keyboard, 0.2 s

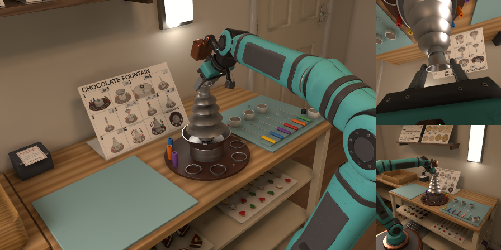R 33 436 1110, -41 75 52, -79 -1 -61, 56. Camera 729, -3 47 88, 100 5 0

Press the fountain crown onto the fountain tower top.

> d1 r1 x9
